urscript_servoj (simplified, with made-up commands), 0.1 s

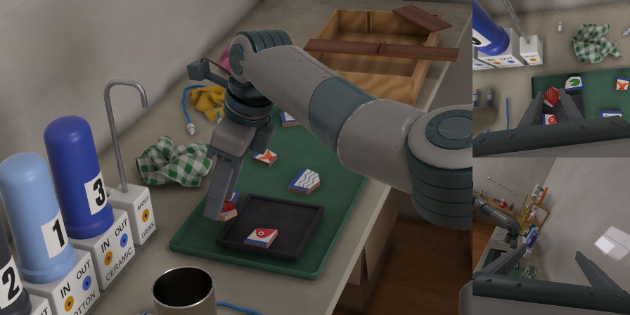R joints 63 31 -13 140 -113 87 7, 544 -101 485, 67 72 -21, 73 -56 40, 128. L joints 71 50 -75 103 -115 78 42, 680 288 65, 33 -6 -94, -18 -98 0, 42. Torso joints 559. Base. Camera 430 1235 739, 19 -83 -52, -98 -17 -9
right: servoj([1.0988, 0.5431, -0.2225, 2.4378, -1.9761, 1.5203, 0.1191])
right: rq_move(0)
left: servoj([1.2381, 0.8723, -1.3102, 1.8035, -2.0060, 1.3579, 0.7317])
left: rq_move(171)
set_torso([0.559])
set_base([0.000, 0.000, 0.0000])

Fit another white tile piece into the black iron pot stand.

right: servoj([1.1006, 0.5429, -0.2229, 2.4367, -1.9756, 1.5211, 0.1196])
left: servoj([1.2264, 0.8432, -1.3088, 1.9148, -2.1145, 1.5372, 1.2567])
left: rq_move(181)
set_base([0.000, 0.000, 0.0001])
